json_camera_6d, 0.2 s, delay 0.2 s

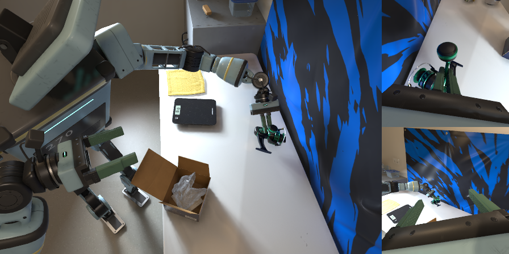R -141 36 489, 88 -34 33, 45 41 -79, 110. L 323 13 984, 17 98 6, -98 16 8, 8. Camera 930, 0 -59 -81
{"right": {"position": [-0.141, 0.036, 0.489], "rotation": [-0.131, -0.848, -0.514, 0.453, 0.410, -0.792], "gripper": 0.110}, "left": {"position": [0.323, 0.013, 0.984], "rotation": [-0.065, 0.072, -0.995, -0.984, 0.164, 0.076], "gripper": 0.008}}

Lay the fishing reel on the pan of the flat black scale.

{"right": {"position": [-0.141, 0.037, 0.489], "rotation": [-0.131, -0.848, -0.514, 0.453, 0.410, -0.792], "gripper": 0.110}, "left": {"position": [0.320, 0.008, 0.982], "rotation": [-0.067, 0.072, -0.995, -0.983, 0.165, 0.078], "gripper": 0.000}}
